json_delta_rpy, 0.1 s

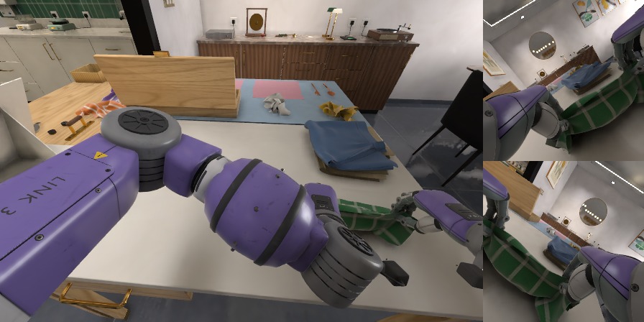R 443 -336 878, 36 6 -93, 93 5 37, 0, tips 14 45 121, 17 58 125, 3 56 123, -12 53 122. L 443 -147 879, 36 -9 -93, -92 13 -37, 0, tips 17 -48 120, 17 -62 126, 4 -57 124, -12 -55 122. Base. Head 4 42. Camera 187 6 1259, 74 5 -67, 7 -100 0

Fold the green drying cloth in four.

{"right": {"position": {"x": -7.0, "y": 0.0, "z": -5.5}, "rotation": {"roll": 0.0, "pitch": -0.5, "yaw": 0.0}}, "left": {"position": {"x": -7.0, "y": 0.0, "z": -5.4}, "rotation": {"roll": -0.1, "pitch": -0.1, "yaw": 0.0}}}
